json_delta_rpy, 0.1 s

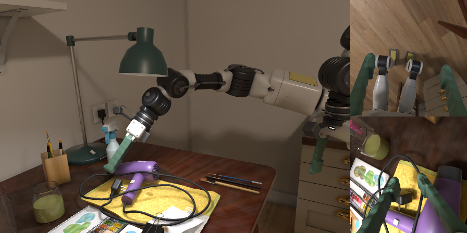R 965 -373 77, 65 16 -74, -18 -91 -36, 34. L 458 -28 115, -9 0 -100, 0 -100 0, 124. Camera 946 408 441, -23 -94 -27, -97 25 -4

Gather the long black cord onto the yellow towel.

{"right": {"position": {"x": -0.7, "y": -0.3, "z": 3.1}}}
